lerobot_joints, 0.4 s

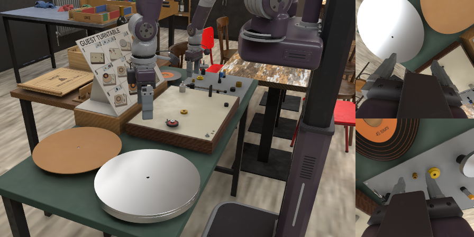R joints 24 62 43 50 0 25 -9, 458 -362 48, 0 0 -100, -25 -97 0, 56. L joints 41 40 15 109 1 16 -8, 332 424 212, 0 -1 -100, 57 -82 1, 94. Torso joints 887. Base. Camera -60 1171 608, 32 -83 -46, -93 -37 2
{"right_j1.pos": 23.7, "right_j2.pos": 62.1, "right_j3.pos": 42.7, "right_j4.pos": 50.0, "right_j5.pos": 0.4, "right_j6.pos": 25.0, "right_j7.pos": -9.4, "right_grip.pos": 59, "left_j1.pos": 41.2, "left_j2.pos": 39.9, "left_j3.pos": 15.0, "left_j4.pos": 109.3, "left_j5.pos": 1.5, "left_j6.pos": 15.9, "left_j7.pos": -7.6, "left_grip.pos": 100, "t1.pos": 887.3, "forward.pos": 0.0, "left.pos": 0.0, "turn_left.pos": 0.0}

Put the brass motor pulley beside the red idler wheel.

{"right_j1.pos": 23.7, "right_j2.pos": 63.1, "right_j3.pos": 42.4, "right_j4.pos": 49.3, "right_j5.pos": 0.4, "right_j6.pos": 25.1, "right_j7.pos": -8.9, "right_grip.pos": 59, "left_j1.pos": 41.2, "left_j2.pos": 39.9, "left_j3.pos": 15.0, "left_j4.pos": 109.3, "left_j5.pos": 1.4, "left_j6.pos": 15.9, "left_j7.pos": -7.5, "left_grip.pos": 100, "t1.pos": 887.2, "forward.pos": 0.0, "left.pos": 0.1, "turn_left.pos": 0.0}
